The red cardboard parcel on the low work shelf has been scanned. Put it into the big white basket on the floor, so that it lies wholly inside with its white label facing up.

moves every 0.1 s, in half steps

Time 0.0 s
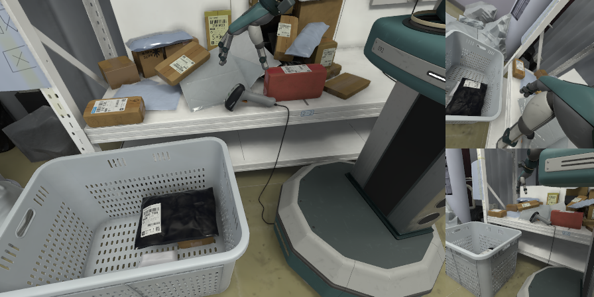C542 R511556399500600499408500540096t515488623i521606624m504606625e574424377

hold
R500494500
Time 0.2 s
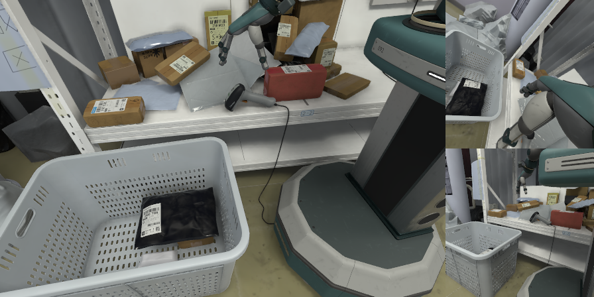C542 R511556399500600499408500540096t515488623i521606624m504606625e574424377

R500480500e503482499
R500464500e500464500
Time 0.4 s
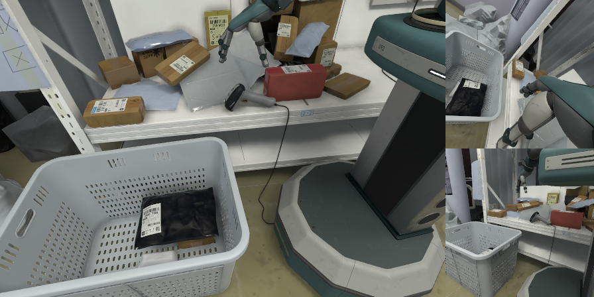C542 R511554399500600499408500540096t515488623i521606624m504606625e575423377

R500452500e502454501
R500450500e505452498
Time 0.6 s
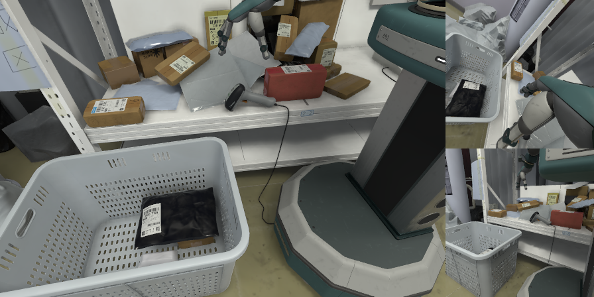C542 R511548399500600499408500540096t515488623i521606624m504606625e575418376

R500452500e503454499
R500464500e491460505
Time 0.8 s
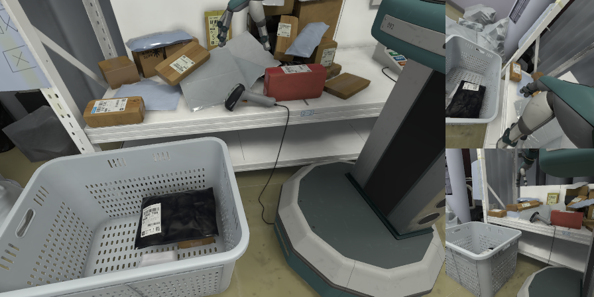C542 R511543399500600499408500540096t515488623i521606624m504606625e576413376

R500482500e487474505
hold
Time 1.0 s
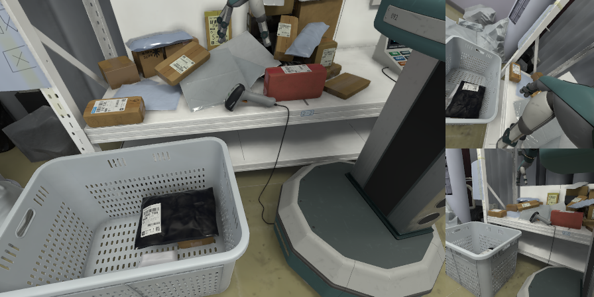C542 R511542399500600499408500540096t515488623i521606624m504606625e574410377

R500500500
hold
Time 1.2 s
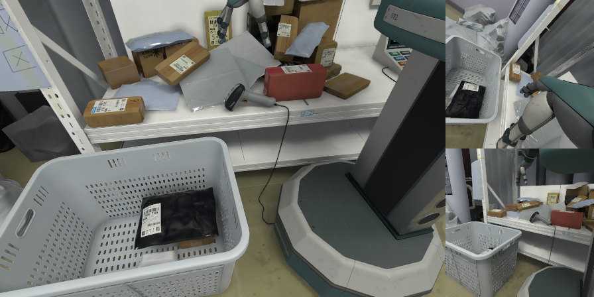C542 R511542399500600499408500540096t515488623i521606624m504606625e574410377

hold
R496506520502506505500
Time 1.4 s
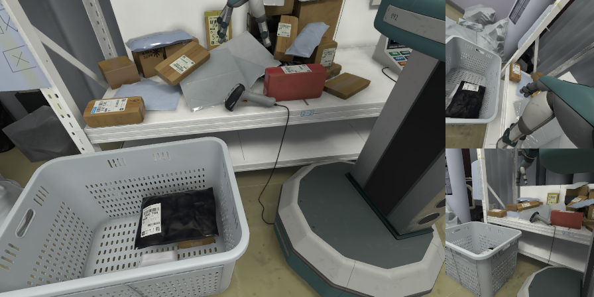C542 R511542399499600500408500540096t515488623i521606624m504606625e574410377

R492512540503512512500
R489520561506516518500
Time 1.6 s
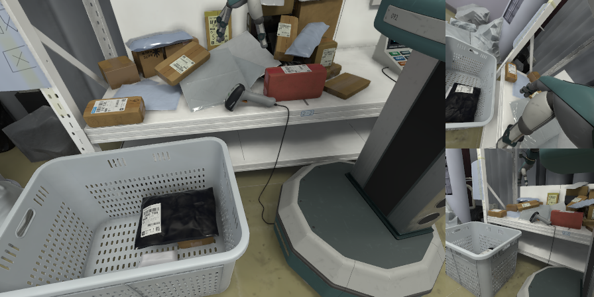C542 R510544404494600501411494545096t515488623i521606624m504606625e572411379

R492524575508520521500
R498526586509524524500
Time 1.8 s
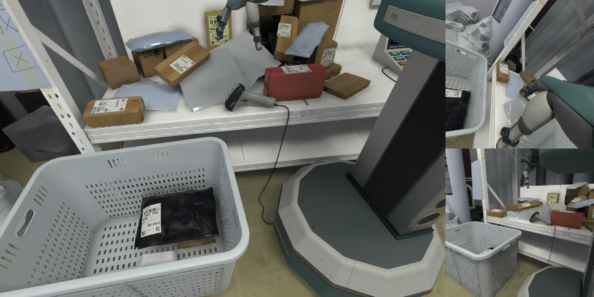C542 R509547413487599505415486551096t515488623i521606624m504606625e567414384

R505528591511526526500
R516528596511528524500
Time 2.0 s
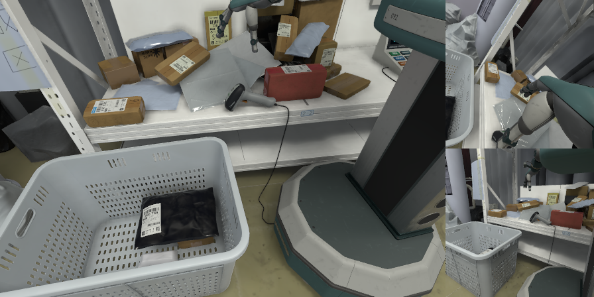C542 R509549422478597510422477558096t515488623i521606624m504606625e563418390

R526528598512528523500
R536530598513528521500
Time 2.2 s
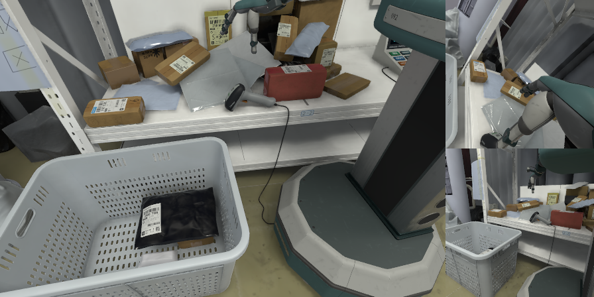C542 R511552432472595516430469565096t515488623i521606624m504606625e560423398

R546530596513530521500
R558532592511530520500
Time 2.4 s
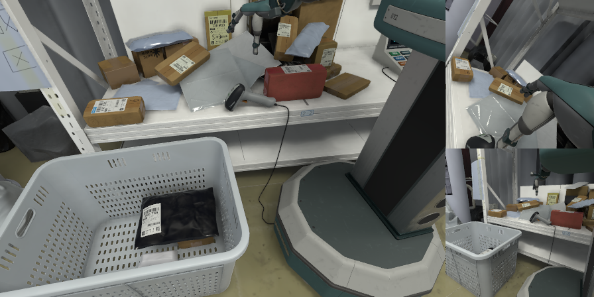C542 R515555442467592523440461570096t515488623i521606624m504606625e558429406

R569534588510532517500
R578534581509530515500
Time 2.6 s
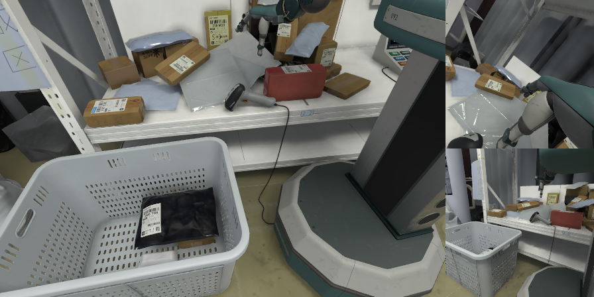C542 R522559451464589529451456575096t515488623i521606624m504606625e558435414

R585536571510530513500
R591538561508530512500
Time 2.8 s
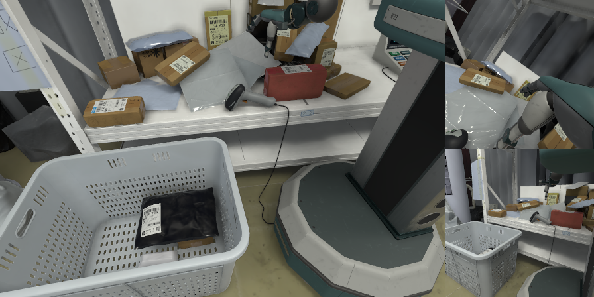C542 R531562458464586535461451578096t515488623i521606624m504606625e560441422

R596540550506530511500
R601544539505530509500
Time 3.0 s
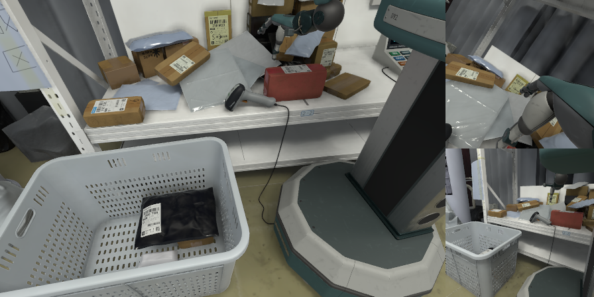C542 R541566463464584541471449581096t515488623i521606624m504606625e564448429

R603546529503530508500
R599546518502528505500
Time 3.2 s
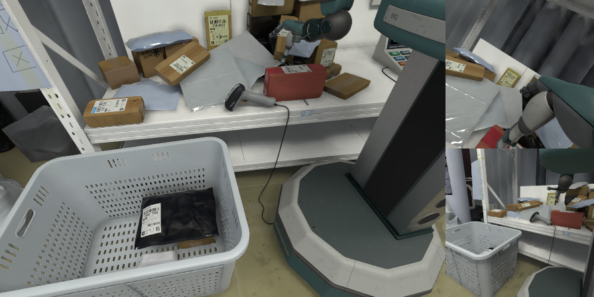C542 R551571466466583545481448583096t515488623i521606624m504606625e568455436

R593544507500526504500
R576540500498520504500
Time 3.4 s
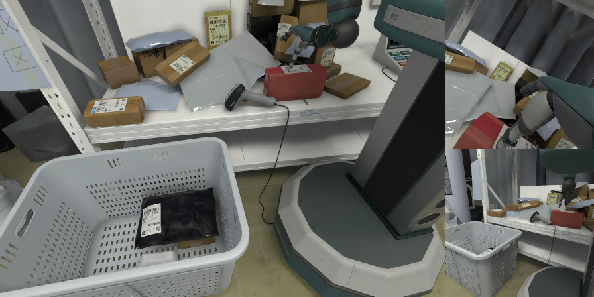C542 R560576466469582547489447584096t515488623i521606624m504606625e573462441

R558532497499516502500
R533518499
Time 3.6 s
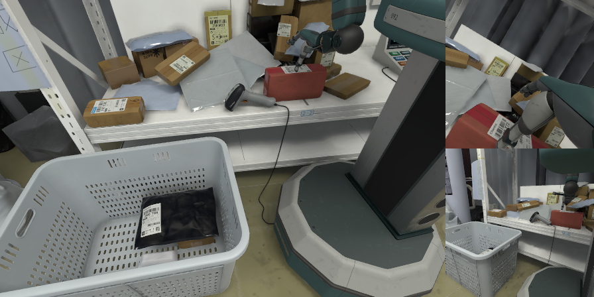C542 R565579466471582549494448585096t515488623i521606624m504606625e577466444

R513506499500504500500
hold
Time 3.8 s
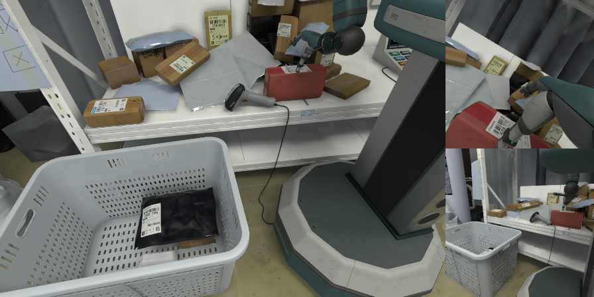C542 R566579466471582549494448585096t515488623i521606624m504606625e578468444

hold
R504512511491502496500
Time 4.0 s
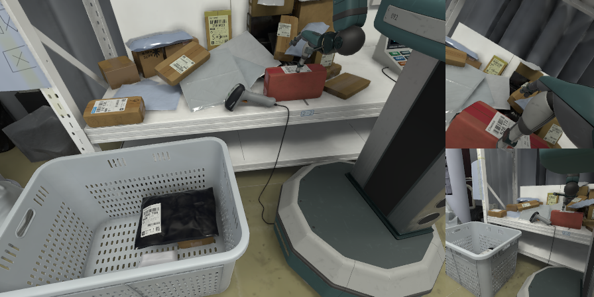C542 R566579466471583548494448585096t515488623i521606624m504606625e578468444

R508530521482502490500
R512546529479502489500
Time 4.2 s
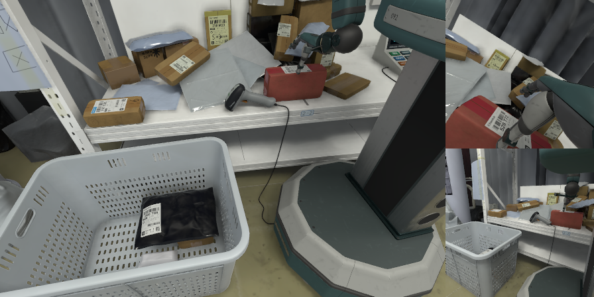C542 R567583469475587542493455589096t515488623i521606624m504606625e579466444

R512558527477502488500
R511566520482502492500
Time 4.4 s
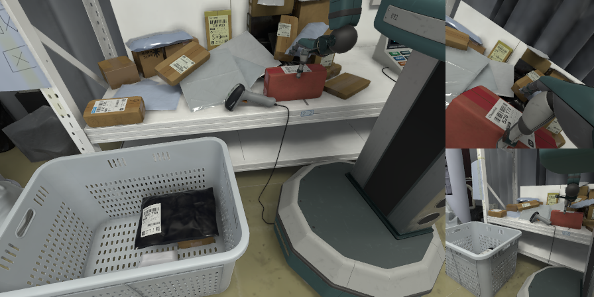C542 R568590471478591536492462592096t515488623i521606624m504606625e580467445

R508566512489500495500
R504556506494500498500
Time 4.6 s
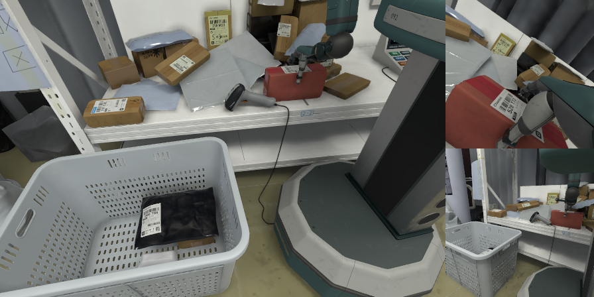C542 R569597472480592533492465593096t515487623i521606624m504606625e581471446

R501542503
R500522500
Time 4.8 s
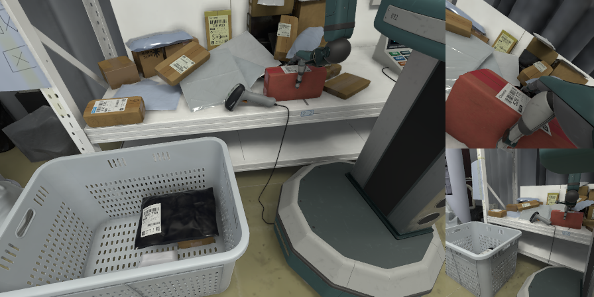C542 R569601472480592532492466594096t515487623i521606624m504606625e581476447

R500508500
hold
